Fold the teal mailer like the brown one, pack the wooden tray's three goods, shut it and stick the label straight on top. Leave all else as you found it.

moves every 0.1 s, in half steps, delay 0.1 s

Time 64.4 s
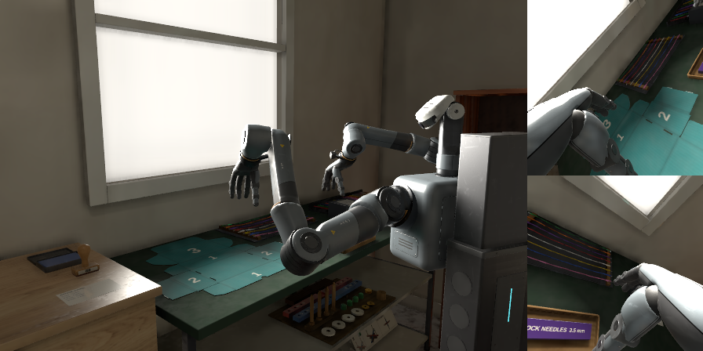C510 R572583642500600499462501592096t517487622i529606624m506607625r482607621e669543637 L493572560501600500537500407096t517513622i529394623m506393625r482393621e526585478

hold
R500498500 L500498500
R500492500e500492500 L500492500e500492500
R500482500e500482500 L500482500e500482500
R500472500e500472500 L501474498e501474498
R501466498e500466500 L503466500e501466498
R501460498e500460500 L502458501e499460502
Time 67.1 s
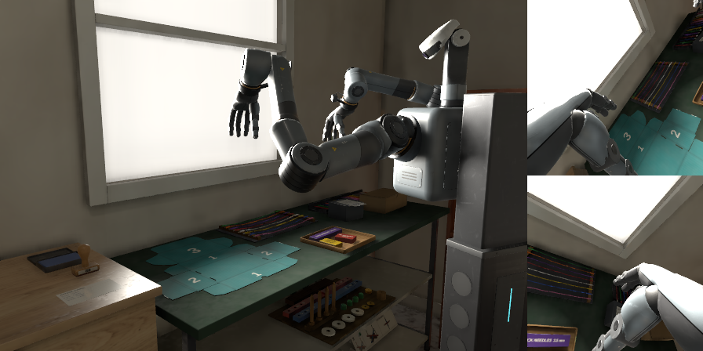C510 R572532642500600499462501592096t517487622i529606624m506607625r482607621e669493637 L493521560501600500537500407096t517513622i529394623m506393625r482393621e526535479

R501462498e500462500 L500464500e500464500
R501462498e500462500 L500462500e500462500
R502462501e500462500 L500462500e500462500
R502462501e500462500 L500462500e500462500
R500464500e500464500 L500464500e500462500
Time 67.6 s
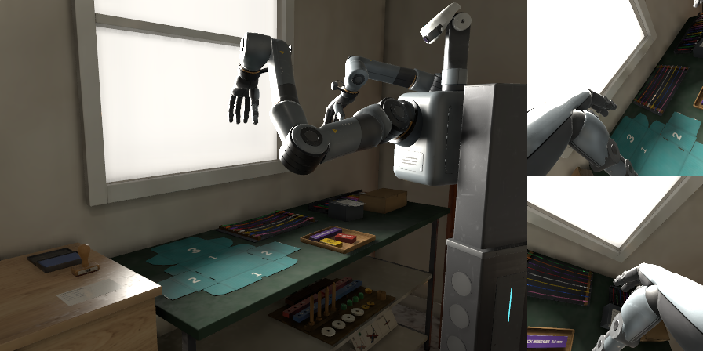C510 R572521642500600499462501592096t517487622i529606624m506607625r482607621e669483637 L492510560501600500537500407096t517513622i529394623m506393625r482393621e526525479

R500464500e500464500 L500464500e500464500
R500468500e500466500 L500468500e501466498
R500476500e500470503 L503476500e505472497
R500486500e500480503 L503486500e504482498
L500494500
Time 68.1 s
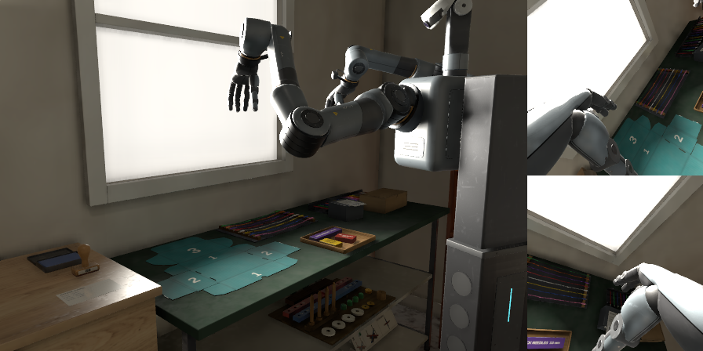C510 R572513642500600499462501592096t517487622i529606624m506607625r482607621e669474637 L493502560501600500537500407096t517513622i529394623m506393625r482393621e526515478

hold
hold
hold
hold
hold
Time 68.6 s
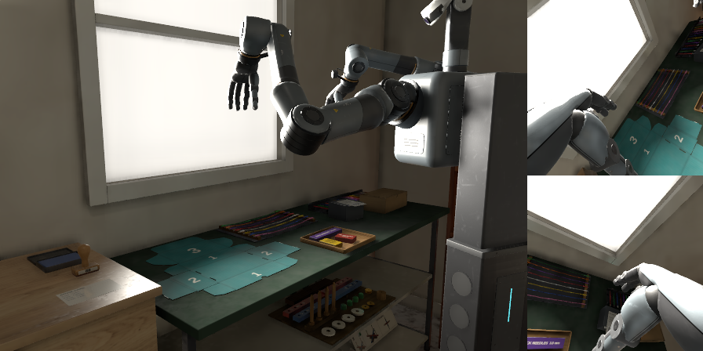C510 R572512642500600499462501592096t517487622i529606623m506607625r482607621e669473638 L492501560501600500537500407096t517513622i529394623m506393625r482393621e526515478

B500500503
B499500509
B499500516
B499500523
R498498496 B499500528
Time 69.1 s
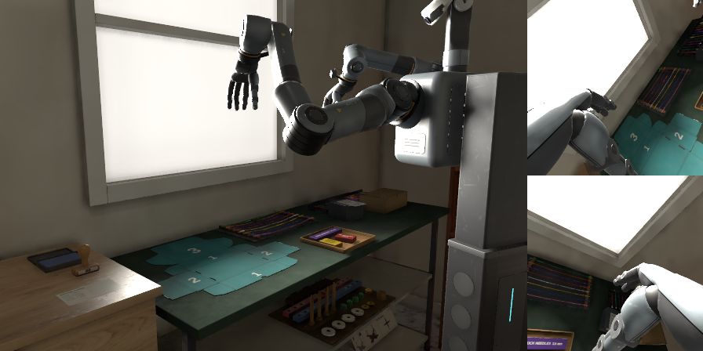C510 R569512640500600499459501591096t517487622i529606623m506607625r482607621e667473638 L492501556500600500540500408096t517513622i529394623m506393625r482393621e527515475

L500500497 B498500533
B498500538
B497500543
B497500548
B497500553
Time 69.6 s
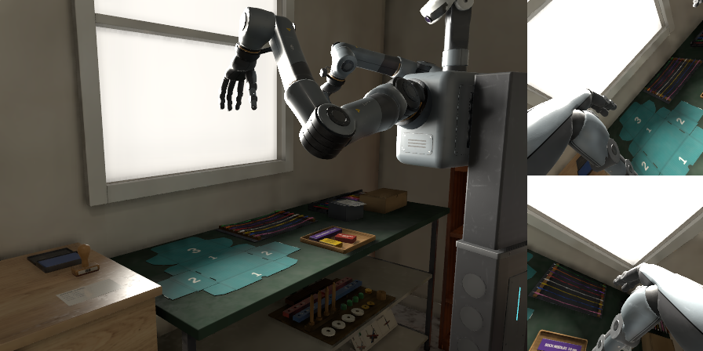C510 R553512626500600499445501584096t517487622i529606623m506607625r482607621e649473639 L490501530501600500554500416096t517513622i529394623m506393625r482393621e538515456

L500500497 B497500558
R500500497 L500500497 B496500562
B496500567
B496500570
R501498498 B496500573
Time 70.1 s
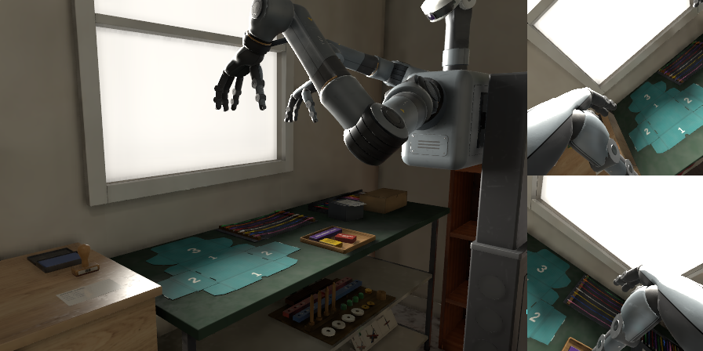C510 R533512600500600499427501568096t517487622i529606623m506607625r482607621e623473637 L494501493501600500572500431096t517513622i529394623m506393625r482393621e559515432

B495500576
B495500579
B495500582
B495500585
B495500585
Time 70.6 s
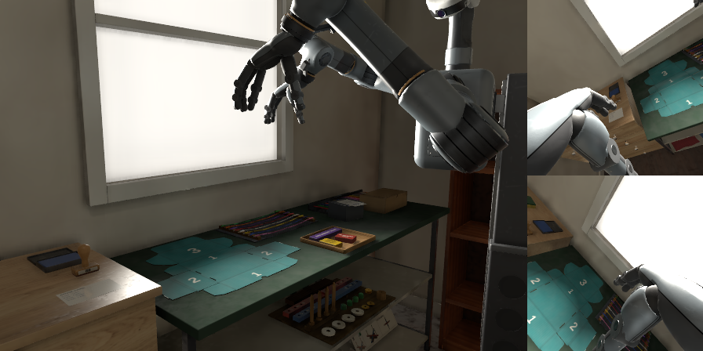C510 R518512567501600499411501546096t517487622i529606623m506607625r482607621e599473628 L510501453501600500588500453096t517513622i529394623m506393625r482393621e585515414

B495500585
R500500500 L503498500 B495500587
B495500588
B495500588
B495500586
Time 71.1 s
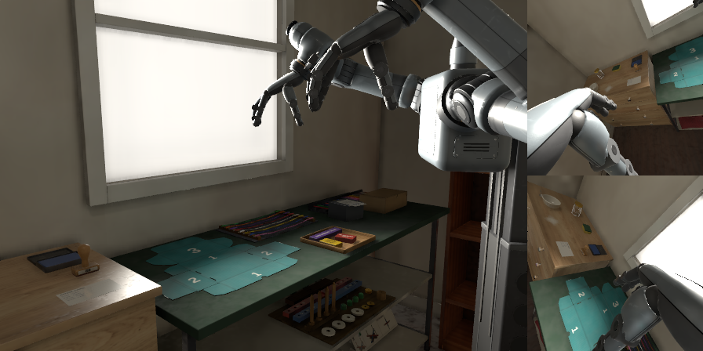C510 R513512524501600500401501516096t517487622i529606623m506607625r482607621e570473607 L542501413500600500599500483096t517513622i529394623m506393625r482393621e625515400

B495500585
B494500584
B495500582
B495500580
B495500577
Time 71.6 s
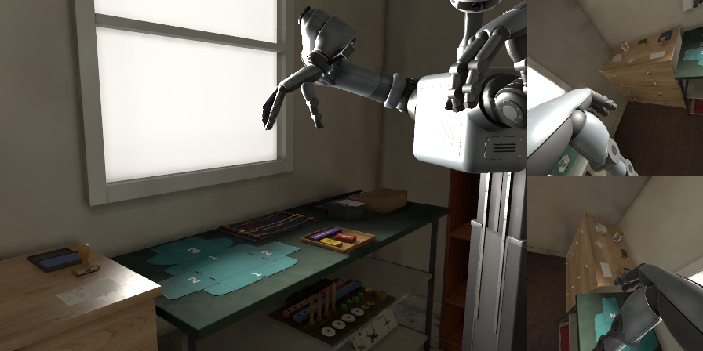C510 R522512483501600500401501484096t517487622i529606623m506607625r482607621e551473579 L584501386500600501599500514096t517513622i529394623m506393625r482393621e667515400

L499500502 B495500574
R500498503 B496500571
B496500566
B496500561
B496500557
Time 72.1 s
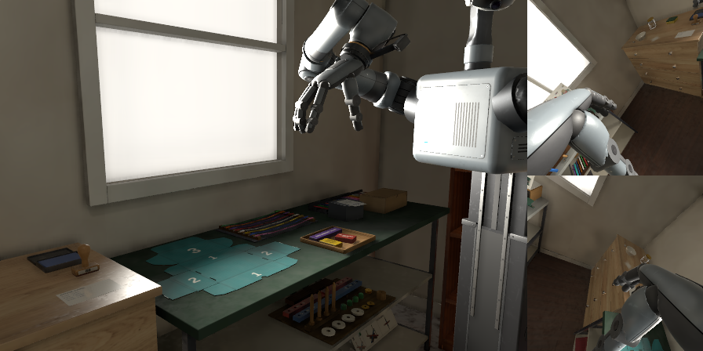C510 R541512449501600500410501457096t517487622i529606623m506607625r482607621e541473546 L628501374500600501591500542096t517513622i529394623m506393625r482393621e707515413

B497500553
R499500502 L499500502 B497500548
L497500500 B497500543
B497500537
B498500531
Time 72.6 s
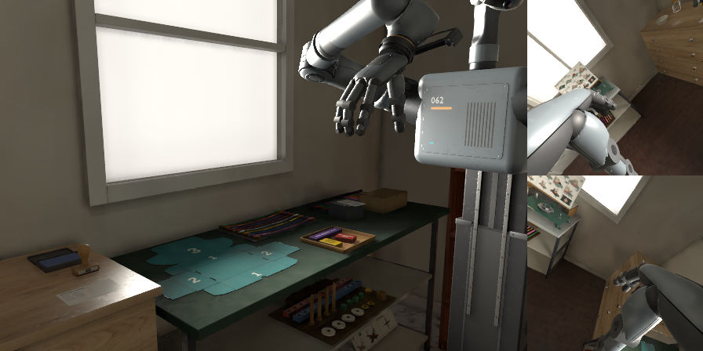C510 R556512433501600500418501443096t517487622i529606623m506607625r482607621e540473530 L653501373500600501583500556096t517513622i529394623m506393625r482393621e724515423

R497500503 B499500525
B499500520
L496500502 B499500514
R499500502 L494500501 B499500508
B501500503
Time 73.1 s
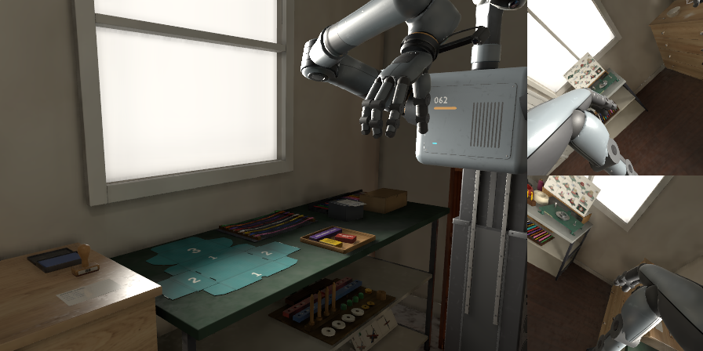C510 R564512426501600500423501436096t517487622i529606623m506607625r482607621e540473520 L666501374500600501578500563096t517513622i529394623m506393625r482393621e734515430

B507500501
R497500500 B516500501
B527500501
B537500501
B546500502
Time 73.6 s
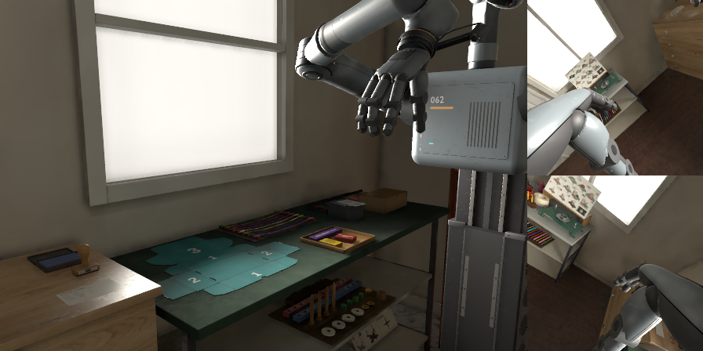C510 R557512419500600500424500435096t517487622i529606623m506607625r482607621e532473512 L660501368499600500577500563096t517513622i529394623m506393625r482393621e727515424

L494502495 B553500503
B559500505
B563500506
B566500507
B568500507
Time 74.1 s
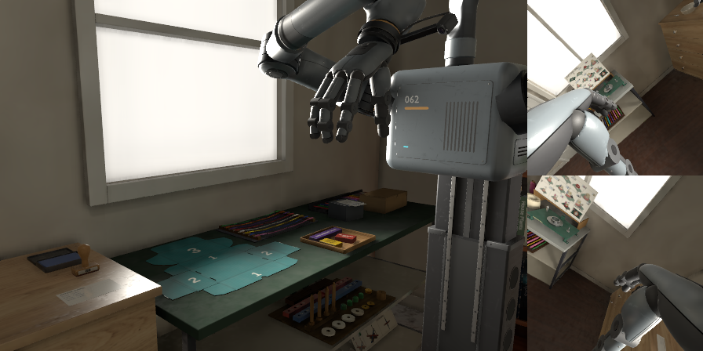C510 R534512396501600500425501434096t517487622i529606623m506607625r482607621e507473489 L637501347500600500576500565096t517513622i529394623m506393625r482393621e704515405

B566500507
B564500506
B560500506
B556500506
B548500506
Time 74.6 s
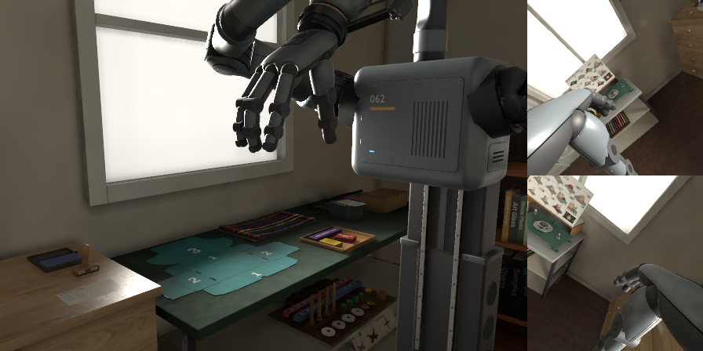C510 R510512371501600500426501433096t517487622i529606623m506607625r482607621e482473464 L614501324500600501575500566096t517513622i529394623m506393625r482393621e680515384

B539500504
B530500503
B520500502
B510500501
B502500498
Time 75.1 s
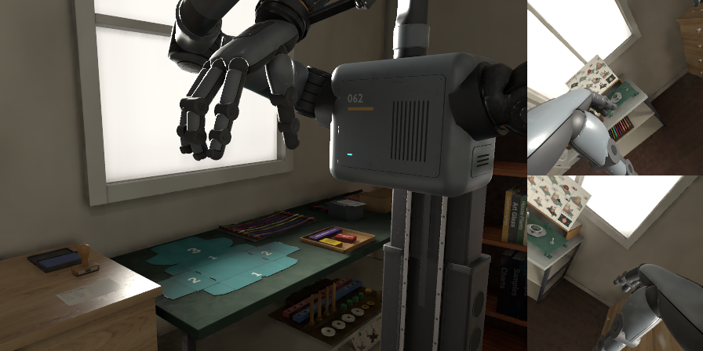C510 R500513360501600501427501432096t517487622i529606623m506607625r482607621e471473453 L604501314500600501574499567096t517513622i529394623m506393625r482393621e670515375

B499500492
B499500484
B500500476
R493502499 B500500468
L493500499 B500500461
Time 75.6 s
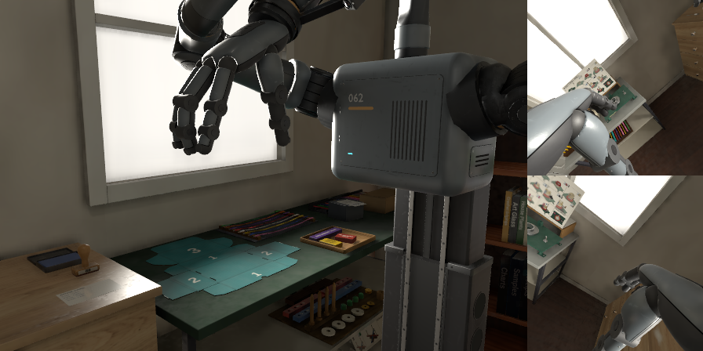C510 R496512365501600500424501436096t517487622i529606623m506607625r482607621e471473458 L598501314500600500577500563096t517513622i529394623m506393625r482393621e667515372

L496498502 B500500455
B500500450
B500500445
R499500502 L499500502 B500500439
B500500434
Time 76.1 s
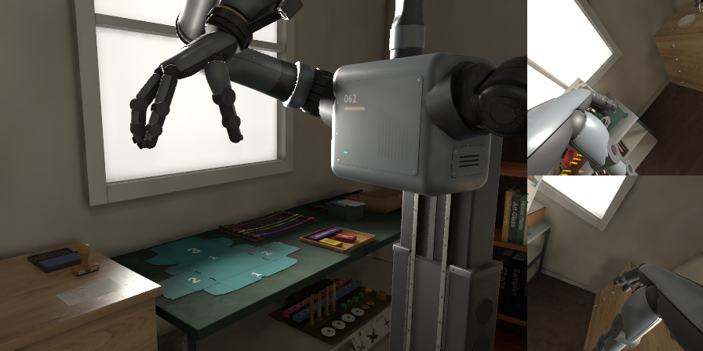C510 R479512383501600500413501451096t517487622i529606623m506607625r482607621e471473477 L570501314500600501588500548096t517513622i529394623m506393625r482393621e650515359

B500500430
B500500426
B499500422
B499500419
B500500417
